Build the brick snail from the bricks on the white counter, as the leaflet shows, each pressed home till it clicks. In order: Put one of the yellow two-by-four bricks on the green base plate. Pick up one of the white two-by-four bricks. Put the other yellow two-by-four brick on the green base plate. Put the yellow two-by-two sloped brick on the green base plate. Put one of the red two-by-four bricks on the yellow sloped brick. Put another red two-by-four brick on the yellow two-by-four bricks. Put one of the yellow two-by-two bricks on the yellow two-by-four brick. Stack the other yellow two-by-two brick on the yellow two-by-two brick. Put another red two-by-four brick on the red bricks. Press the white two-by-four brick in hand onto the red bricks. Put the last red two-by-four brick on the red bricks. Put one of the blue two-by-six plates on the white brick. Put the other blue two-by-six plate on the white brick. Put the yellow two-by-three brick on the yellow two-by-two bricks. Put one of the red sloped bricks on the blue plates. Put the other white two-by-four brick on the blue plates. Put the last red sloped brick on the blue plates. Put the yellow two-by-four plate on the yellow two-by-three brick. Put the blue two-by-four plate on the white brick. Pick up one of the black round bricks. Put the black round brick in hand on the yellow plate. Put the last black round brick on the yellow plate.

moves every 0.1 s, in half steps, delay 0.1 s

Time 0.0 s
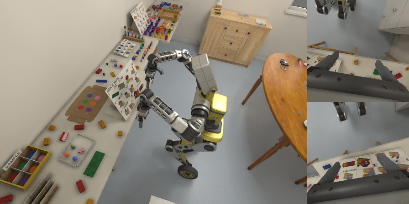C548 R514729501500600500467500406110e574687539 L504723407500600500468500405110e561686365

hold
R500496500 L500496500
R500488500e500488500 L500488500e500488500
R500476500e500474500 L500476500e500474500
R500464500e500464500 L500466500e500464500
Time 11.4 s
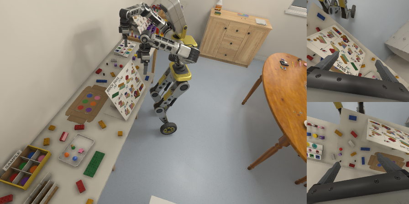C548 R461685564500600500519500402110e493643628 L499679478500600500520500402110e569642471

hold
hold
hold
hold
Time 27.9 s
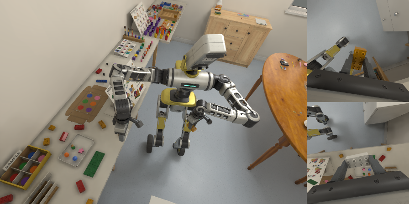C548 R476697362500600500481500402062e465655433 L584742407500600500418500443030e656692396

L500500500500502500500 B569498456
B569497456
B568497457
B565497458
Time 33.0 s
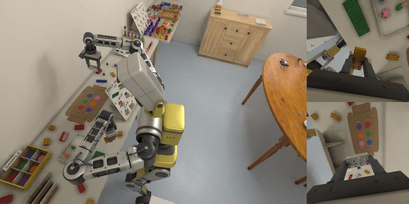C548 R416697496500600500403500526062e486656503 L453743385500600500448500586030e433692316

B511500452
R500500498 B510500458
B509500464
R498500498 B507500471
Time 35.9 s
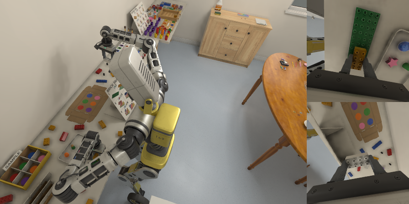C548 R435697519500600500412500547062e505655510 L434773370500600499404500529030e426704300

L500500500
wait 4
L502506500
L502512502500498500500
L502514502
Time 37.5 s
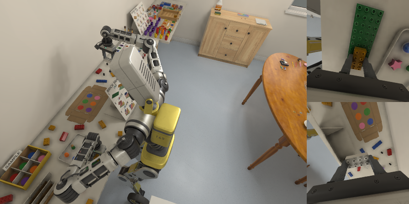C548 R435697519500600500412500547062e505655510 L435777370500600500404500528030e427706300

L500504500
L500502500500500500500
hold
hold
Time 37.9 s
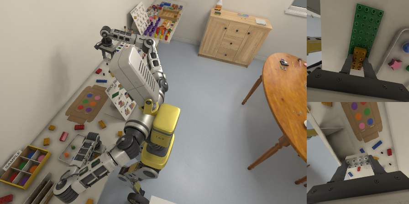C548 R435697519500600500412500547062e505656510 L435777371500600500404500528030e427706300

hold
L500502500500500500512
hold
hold
hold
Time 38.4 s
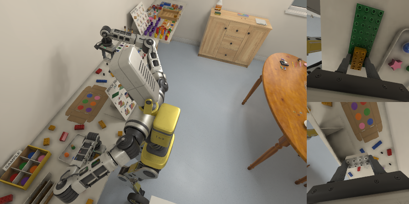C548 R435697519500600500412500547062e505655510 L435777371500600500404500528042e427706301

L500498500
L500484500
L498468502500498500500
L498456518500492500500
L496452541500482500505
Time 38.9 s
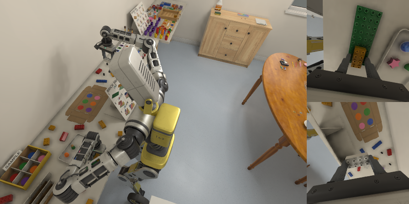C548 R435697519500600500412500547062e505655510 L435774371500600500404500528042e427705300

L495458571500468500500
L492468595500454500500
L491480609500448500500e458510615
L492490613500448500500e468510618
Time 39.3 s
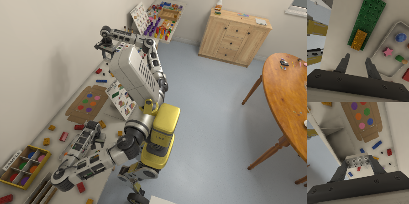C548 R435697519500600500412500547062e505655510 L433765385500600500400500505047e419706314

L492496615500448500500
L492500615502448500500
L490508614502448500500
L489512608502450502500
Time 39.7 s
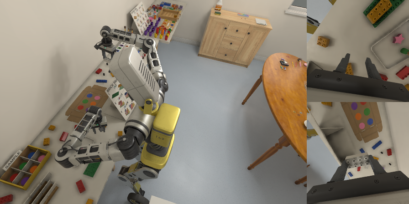C548 R435697519500600500412500547062e505655510 L432763410500600499406500467047e415709340

L493520589500460502500
L495526569500472500500
L494528541502486500500
L496526517
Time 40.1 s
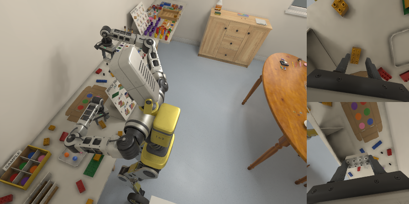C548 R435697519500600500412500547062e505655510 L430767430501600499420500440047e418712359

L498520504502500502500
L500512500
hold
hold
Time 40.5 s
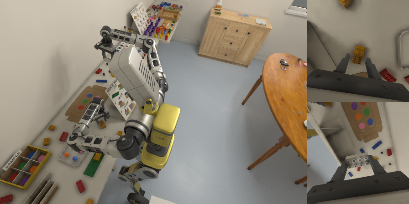C548 R435697519500600500412500547062e505655510 L430771432500600500421500438047e419714361

hold
L498514500500498500500
L498528500500496500500
L498530500
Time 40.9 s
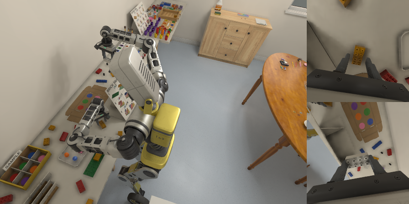C548 R435697519500600500412500547062e505655510 L430773432500600500422500438047e419715360

L498524500
L500516500
L500510500
hold
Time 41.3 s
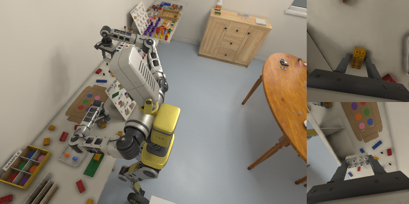C548 R435697519500600500412500547062e505655510 L430778432500600500422500437047e420717360

hold
L500500500500500500460
L500500500500500500460
L500500500500500500460
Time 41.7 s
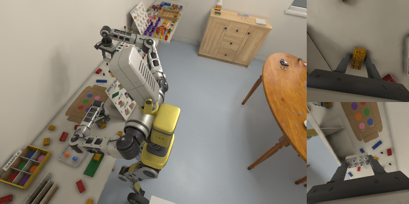C548 R435697519500600500412500547062e505655510 L430778432500600500422500437034e420718360

L500500500500500500490
L500500500500500500490
L500500500500500500490
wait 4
L500484496
L501466490500504500500
L500456466500512500500e481474468
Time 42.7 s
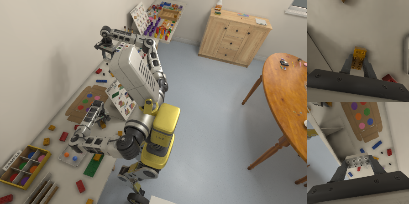C548 R435697519500600500412500547062e505655510 L430777432500600500422500437030e420717360

L501454436500524500500
L500464405500534500500
L501474389498542498500
L499484379498546498500
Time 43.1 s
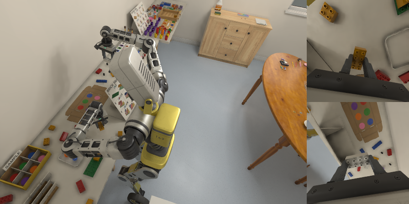C548 R435697519500600500412500547062e505656510 L430768419499600501413500451030e416712348

L501490377498548500500
L503496377500548500500
L501498377500548498500e531468374
L501502377498548498500e543466375
